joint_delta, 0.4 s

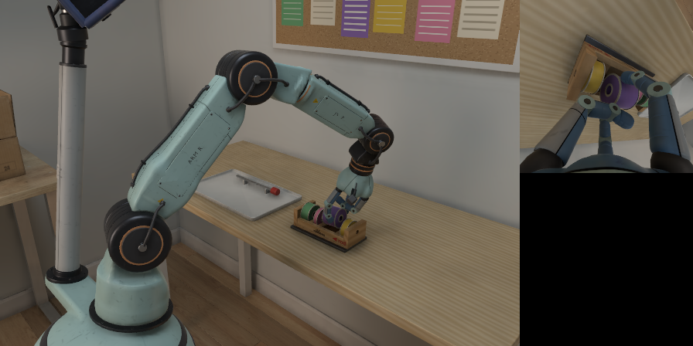R joints 20 25 88 21 65 -121, 488 -111 74, -1 28 -96, -1 96 28, 50, tips 0 28 102, 32 14 149, -32 15 149. Torso joints 144. Base. Camera -387 -740 629, 63 68 -37, 73 -68 -2

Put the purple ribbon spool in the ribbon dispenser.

R498513510504477492485i484497497m516498497
